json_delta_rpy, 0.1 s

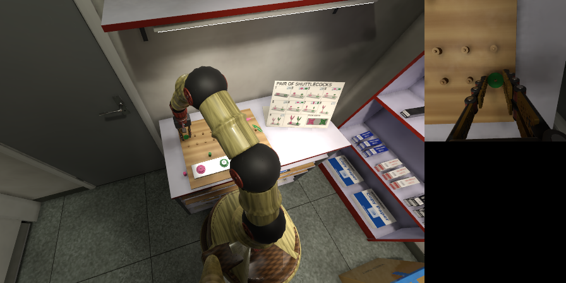R 634 122 39, -1 0 -100, 7 100 0, 32. Camera 44 169 901, 49 -19 -85, -35 -94 0

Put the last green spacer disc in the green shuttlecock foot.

{"arm": {"position": {"x": -0.9, "y": 0.3, "z": 4.0}, "grip": 0.18}}
